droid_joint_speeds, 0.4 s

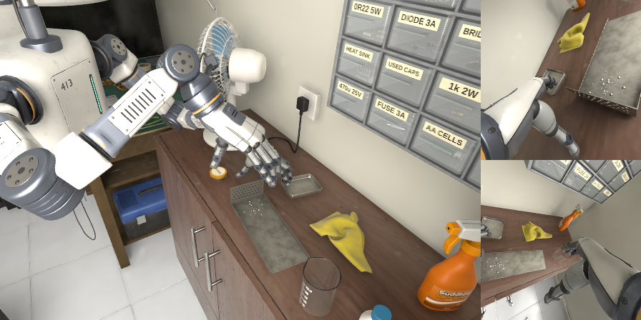R joints 86 34 -62 97 -123 95 -127, 528 -107 245, 0 0 -100, 100 0 0, 96, tips 15 -12 123, 21 106 124, 4 106 125, -13 107 122, -28 104 102. L joints 30 20 -30 99 10 -82 30, 521 135 18, 3 5 -100, -100 0 -3, 96, tips 15 27 114, 21 -120 116, 4 -120 117, -12 -120 113, -28 -111 98. Torso joints 536. Camera 651 -575 617, -22 78 -59, 96 26 -1

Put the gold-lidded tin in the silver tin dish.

[0.00, 0.00, 0.00, 0.00, 0.00, 0.00, 0.00, 0.00, 0.000, 0.000, 0.000, 0.000, 0.000, 0.000, 0.000, 0.000, 0.000, 0.000, 0.000, 0.000, 0.000, 0.000, 0.000, -0.22, 0.19, 0.13, 0.87, 0.24, -0.48, -0.02, 0.00, 0.000, -0.014, 0.009, 0.000, -0.028, -0.020, 0.000, 0.042, 0.014, 0.000, 0.040, 0.017, 0.000, 0.042, 0.024, 0.000]
